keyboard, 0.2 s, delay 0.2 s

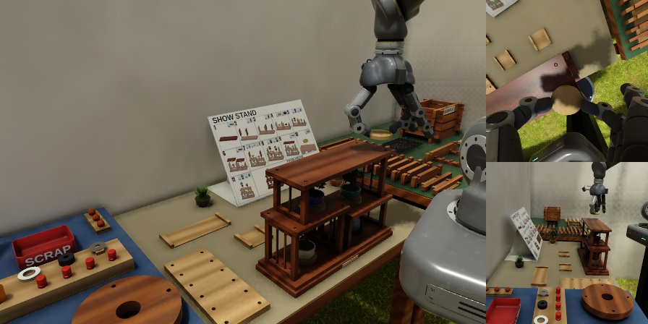R 319 236 812, 0 100 1, 99 -1 13, 47, tips 0 -37 160, 30 103 172, 0 34 161, -30 106 171. Base. Camera 524, -1 35 94, 100 3 0

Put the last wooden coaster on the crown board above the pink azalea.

> a20 r3 s11 q13 x15 thumb 0 1 0 index 0 -1 1 middle 0 -2 -1 ring 0 -1 1
